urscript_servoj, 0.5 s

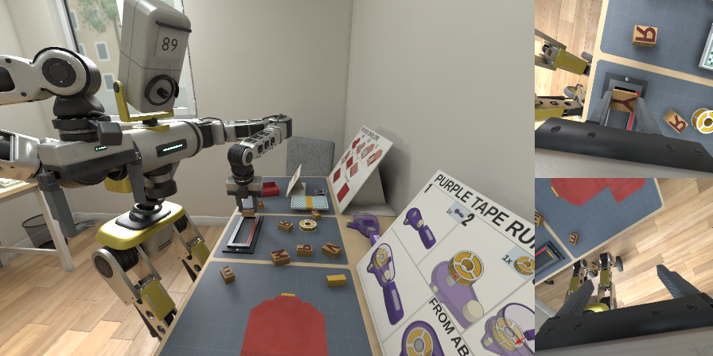R joints 13 116 16 129 -51 95 -139, 263 -309 261, 0 0 -100, 0 -100 0, 110. L joints 93 33 -100 131 -87 95 -155, 273 133 60, -8 25 -97, 96 28 0, 41. Torso joints 340. Base. Camera 658 -536 437, -39 86 -33, 91 40 -4
servoj([0.2269, 2.0279, 0.2860, 2.2459, -0.8919, 1.6623, -2.4201]) # right
rq_move(0) # right
servoj([1.6229, 0.5728, -1.7507, 2.2871, -1.5254, 1.6624, -2.7132]) # left
rq_move(160) # left
set_torso([0.340])
set_base([0.000, 0.000, 0.0000])

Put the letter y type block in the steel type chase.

servoj([0.2263, 2.0289, 0.2866, 2.2455, -0.8918, 1.6624, -2.4203]) # right
servoj([1.6023, 0.5706, -1.7724, 2.2861, -1.5649, 1.6519, -2.7171]) # left
rq_move(185) # left
